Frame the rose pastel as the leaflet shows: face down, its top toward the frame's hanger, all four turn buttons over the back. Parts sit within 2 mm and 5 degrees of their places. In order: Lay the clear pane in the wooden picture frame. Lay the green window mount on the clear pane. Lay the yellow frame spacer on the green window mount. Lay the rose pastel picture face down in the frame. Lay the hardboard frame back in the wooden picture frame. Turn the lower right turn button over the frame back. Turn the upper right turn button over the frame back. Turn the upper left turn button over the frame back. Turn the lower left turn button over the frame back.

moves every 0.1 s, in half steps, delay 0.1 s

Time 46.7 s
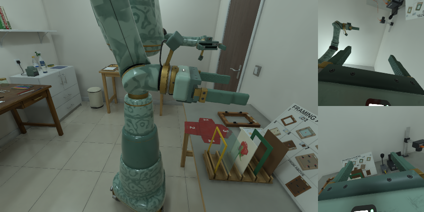C526 R546524324599506485485501401110e473451326 L576515456503506400600498503110e506502533

hold
B500500498
B499501494
B498503488
R498498501 B497505481
B497507475
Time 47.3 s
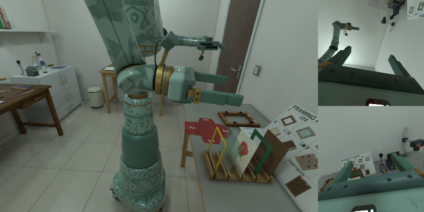C526 R541524323598506481481501402110e468451327 L576515453500506400600498500110e508502533

B496508469
B495509463
B495510457
L498498501 B494512452
B493513447
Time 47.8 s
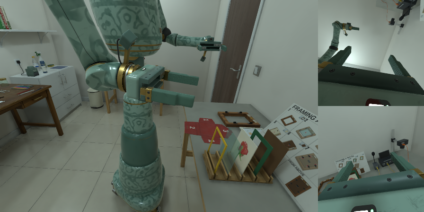C526 R517524320594506467467501406110e446451335 L571515444485506401599498485110e515502532

B493514442
B493516437
B492517434
B491518430
B491519426
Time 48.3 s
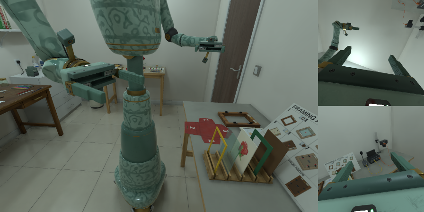C526 R483524322585506448448501415110e420451349 L562515432465506407593498465110e525502530

B491519422
B491520420
B490520420
B490521417
B490521416
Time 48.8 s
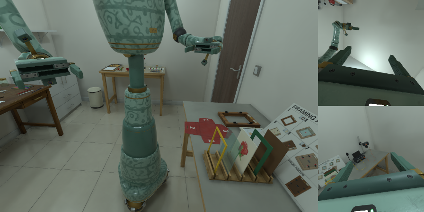C526 R433524338564506423423501436110e379451388 L543515417436506423577498436110e541502521

B490522415
B490522415
B490521415
B490521416
B490521417
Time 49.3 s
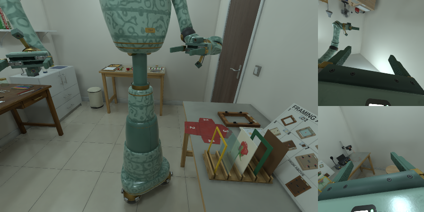C526 R391524370536506407407501464110e356451434 L521515409415506448552498415110e552502508

B491520419
B491520421
B491520423
B491519426
B491518429
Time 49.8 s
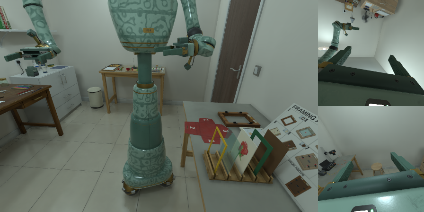C526 R364524409507506400400501493110e349451481 L499515409403506475525498403110e558502494

B492516433
B492516436
B493514442
B493513446
B494512452
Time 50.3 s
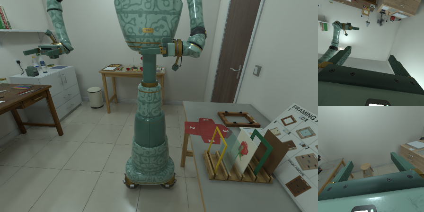C526 R352524441485506401401501515110e352451511 L484515412400506496504498400110e560502484

B495511457
B495510463
B496508469
L500500500 B497506474
B497504480
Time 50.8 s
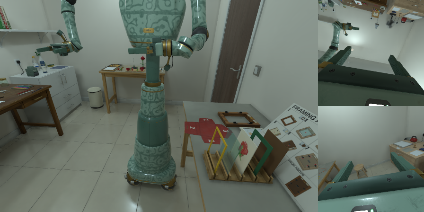C526 R348524466470506405404501530110e360451538 L474515417401506511489498401110e560502475

B498503487
B499502493
hold
hold
hold
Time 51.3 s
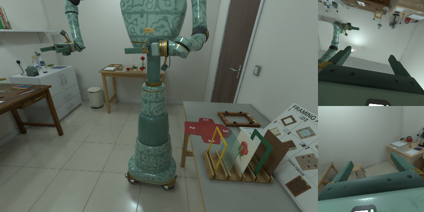C526 R348524470468506405405501532110e361451542 L472515418401506514486498401110e560502474

hold
hold
hold
hold
hold
R500502500 L500502500
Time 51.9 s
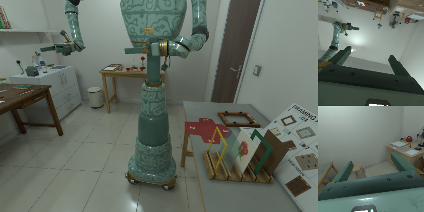C526 R348524470468506405405501532110e361451542 L472515418401506514486498401110e560502474

R500508500e500510500 L500508500e507508496
R500516500e500516500 L501516502e512514493
R501522502e500522500 L503522501e512520493
R501526502e500528500 L500526500e509526495
R500534500e500536500 L500534500e509534495
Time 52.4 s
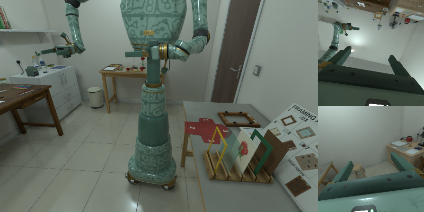C526 R348529470468506405405501532110e362456542 L472520418401506514486498401110e562506473

R500540500e500540500 L500540500e509538495
R501546502e501546502 L500546500e506540494
R501550502e504552503 L500550500e504540495
R500550500e504550503 L501550502e503540496
R500546500e503548501 L503546501e503540498
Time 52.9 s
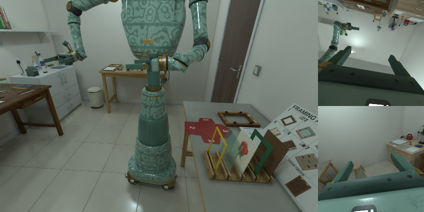C526 R347540470468506405405501532110e362466542 L472532418401506514486498401110e563515472

R500540500e500542500 L502542499e505540497
R500538500e499538498 L500538500e505540497
R502540499e499540498 L500540500e503540498
R502540499e500542500 L500540500e503540498
R501542502e501542502 L500542500e503540498
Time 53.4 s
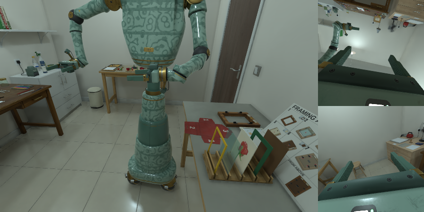C526 R348553470468506405405501532110e362481542 L472544418401506514486498401110e564528471

R501540502e500540500 L500540500e503540498
R500540500e500540500 L500542500e503540498
R500540500e499540498 L501540502e503540498
R500540500e499538498 L501538502e504540500
R500538500e499538498 L501538502e503540498
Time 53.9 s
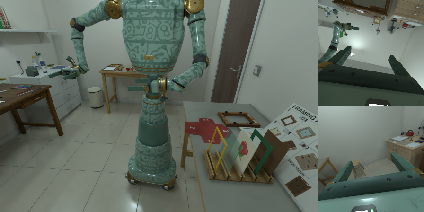C526 R348563470468506405405501532110e362490542 L472554418401506514486498401110e565537470

R501538502e500538500 L500540500e503540498
R501542502e500542500 L502542499e503540496
R500542500e500542500 L502542499e503542498
R500540500e499540498 L500540500e503542498
R500538500e498538497 L500538500e503540498
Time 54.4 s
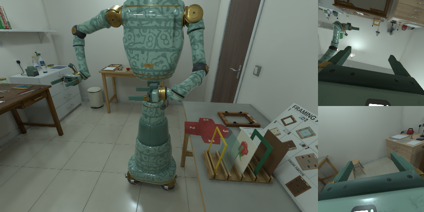C526 R348576470468506405405501532110e362503542 L472567417401506514486498401110e566550469

R500538500e499538498 L501538502e503540498
R500542500e500542500 L501544502e503542498
R501542502e499542498 L500544500e503542498
R500542500e498542497 L500542500e503542496
R500542500e498540497 L500540500e505542497
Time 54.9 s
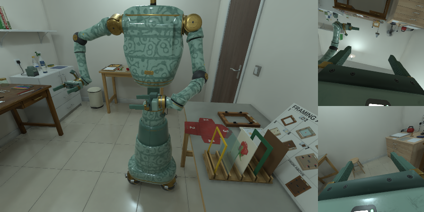C526 R347587470468506405405501532110e362514541 L472578418401506514486498401110e567561469

R500542500e498540497 L500542500e505542497
R501542502e498542497 L500544500e503542498
R500542500e499542498 L500542500e503542498
R500542500e499542498 L500540500e503542498
R500540500e498538497 L501540502e505542497
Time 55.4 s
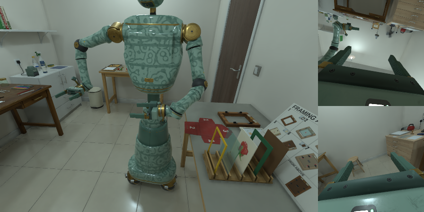C526 R347599470468506405405501532110e362526540 L472590417401506514486498401110e568573468

R501540502e497538495 L501540502e505542497
R501542502e499540494 L500542500e505542497
R500540500e499540494 L500540500e504540495
R500540500e500538496 L502540499e505540497
R500538500e497536495 L502538499e505540497
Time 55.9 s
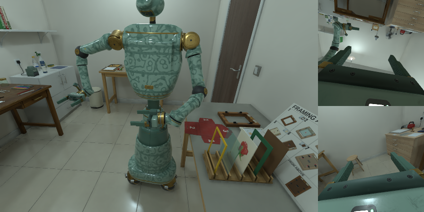C526 R347610470468506405405501532110e361536539 L472601418401506514486498401110e569584467

R502540499e497538495 L500540500e507542496
R502540499e499540494 L500542500e507544496
R501540502e496538493 L501538502e509542495
R501534502e495532491 L501534502e510540494
R500526500e494526490 L500528500e510538494
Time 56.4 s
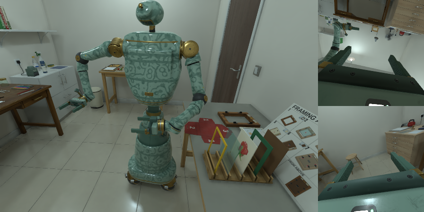C526 R348620470468506405405501532110e361545537 L472611418401506514486498401110e571593466

R500520500e496520493 L500520500e509528495
R500514500e498514497 L501514502e507516496
R500508500 Le504504495
hold
L500502500
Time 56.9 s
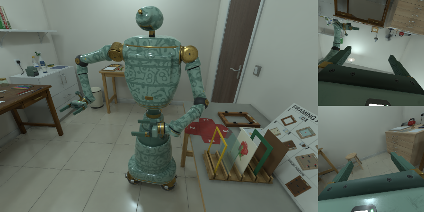C526 R348624470468506405405501532110e360550536 L472615418401506514486498401110e573599465

hold
hold
hold
L513488495494500497500
L528476489486498492492
L550458479475496484500
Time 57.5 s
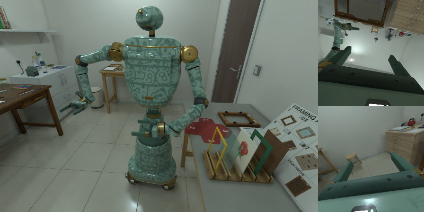C526 R347624470468506405405501532110e360550536 L474613417401509513486495401110e577598464

L568444471465496478494
L584438466457500473500
L591438462454502471493
L596442459452504467500
L598448458452506467493e567430485
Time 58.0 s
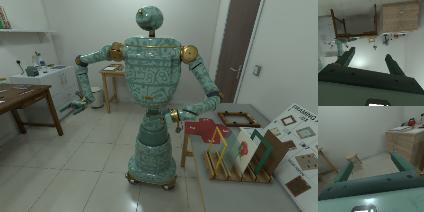C526 R348624470468506405405501532110e360550536 L495598408406535504483463409089e599581458

L603454455453510465500e559430490
L606460456453514462492e550430490
L612466455453516458500
L614472454454520455492
L614478454456524454500
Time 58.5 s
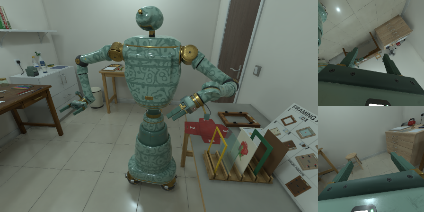C526 R348624470468506405405501532110e360550536 L521588398423563491459440432074e611566457

L618484452459526452492
L622488452463528450500
L624492451466530448492
L622496452470532446500
L623498454473534444493e503488496
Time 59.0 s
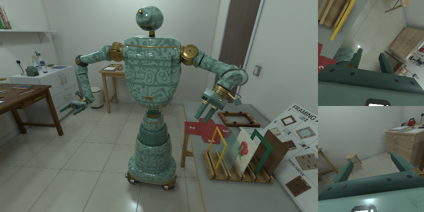C526 R348624470468506405405501532110e360550536 L553583386453586478420449469050e617552457

L618502457478534446500
L612502458483532450497
L584502469489524460500
L555502480493516472500
L526504490497508486500
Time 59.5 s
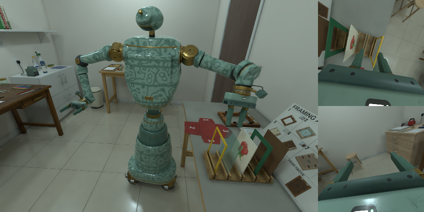C526 R348624470468506405405501532110e360550536 L584583374490594469400491503040e618549456

L507502496
hold
hold
L497514502
L495528503498502501496
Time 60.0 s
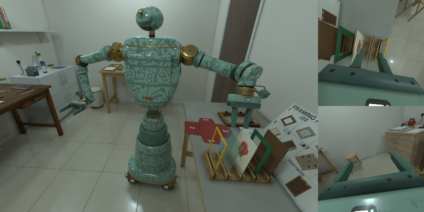C526 R348624470468506405405501532110e360550536 L586584373493595468400494505040e618549456

L493544504
L490554503498502501495
L488554502
L488544502
L492528502
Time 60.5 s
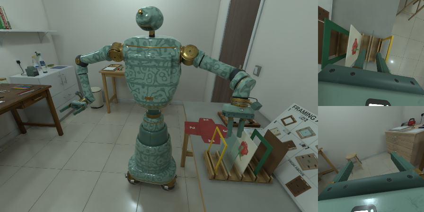C526 R348624470468506405405501532110e360550536 L583597374492594467400494506031e617554458

L497518502498500501469
hold
hold
hold
Le496508500
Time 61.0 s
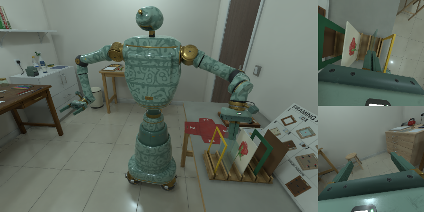C526 R348624470468506405405501532110e360550536 L582599374492594467400493506002e617555458

Le488524500
Le484538500
L497500499e478546498
Le471552498
Le467552498
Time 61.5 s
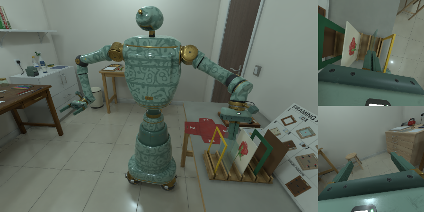C526 R348624470468506405405501532110e360550536 L582599374492594467400494506002e614562458

L500496500500502500500e476538498
L500490500e494510497
L501478502500500500500e508486498
L503464505
L503460521
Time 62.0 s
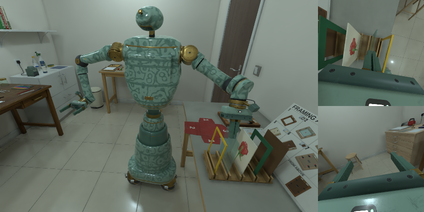C526 R348624470468506405405501532110e360550536 L583596374492594467400494506002e610568458

L506466547
L508476571e549464558
R501498502 L508486592e551462574
L507492602e544470586
L510494603502502499500e527498588
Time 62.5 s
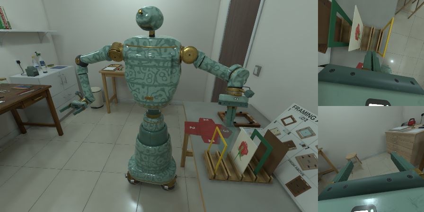C526 R348624470468506405405501532110e360550536 L585589394492594466400494506002e622558474

L519494599e507528590
L538498596502504495500e493546593
L559500593500504491500e483550599
L573502589500504488500e476546601
L580502588502506487500e470540597
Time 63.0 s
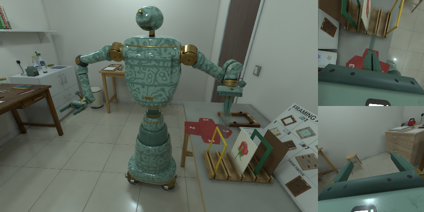C526 R348624470468506405405501532110e360550536 L596589420496594465400499509002e619569500

L581502587502506487500e463536592
L584504588500506488500
L584504588499506487500
L584504588499506487500e449530568
L583504586499506487500e447530553
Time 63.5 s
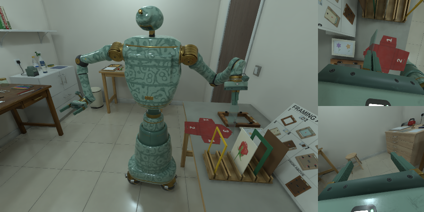C526 R348624470468506405405501532110e360550536 L618589444505594465402511515002e607579522

L582504585499504487500
L586504587499504487500e457512545
L584504588499506487500e464510534
L584504588499506487500e468512525
L583504586499506487500e475508521
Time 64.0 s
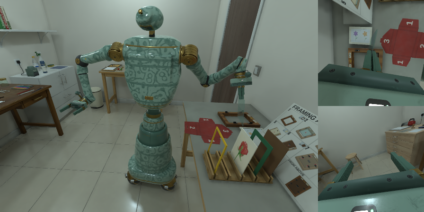C526 R348624470468506405405501532110e360550536 L640590467513592463405522521002e596583531

L578502582498504488500e484506509
L574502578499504489500e489510497
L556502558500504491500e496510489
L535502538501502493500
L518502520
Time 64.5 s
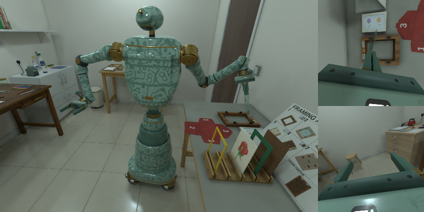C526 R348624470468506405405501532110e360550536 L656591484520590461408531524002e594585531

hold
hold
hold
L501508502
L499518503e488508500
L499526503498500501500e483510503
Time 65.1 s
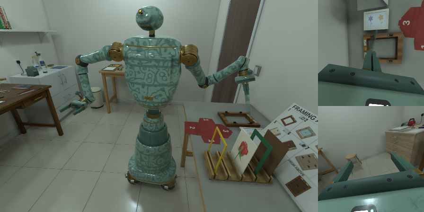C526 R348624470468506405405501532110e360550536 L656592485520590462408531524002e593586531

L500530504498498501500e482516496
L501528502
L502522499500496500500
L507516496499490498500
L512512493499482498500
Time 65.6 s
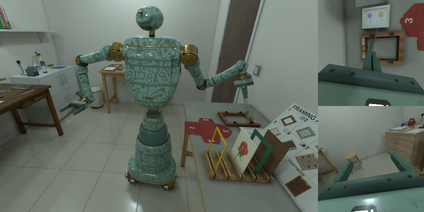C526 R348624470468506405405501532110e360550536 L657600486521590461407531521002e589590528

L515508489500474500500
L515506487500474500500
L513506490500480500500
L510504494500486500500e501508481
L508502498
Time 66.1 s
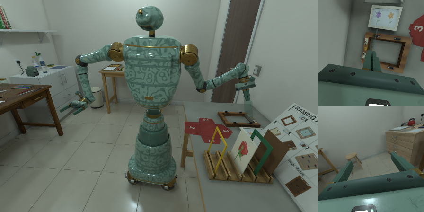C526 R348624470468506405405501532110e360550536 L660602483528590466405531502002e589593523

L504502500500498500538
hold
hold
hold
hold
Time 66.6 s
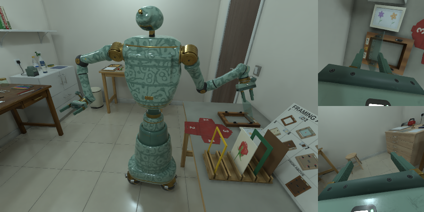C526 R348624470468506405405501532110e360550536 L661602483529590467405531501040e589593522

Le502484531
Le504466560
Le507456569
Le508450567
L500502500e509446564
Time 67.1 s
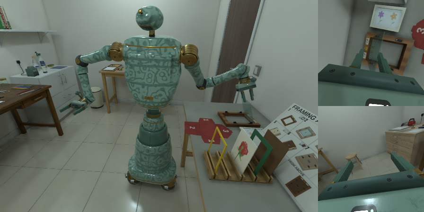C526 R348624470468506405405501532110e360550536 L661602483529590467405531501040e591584535

Le510442559
L494502501e505452545
L482506501e489486522
L466516501e472516507
L450530501e455528505
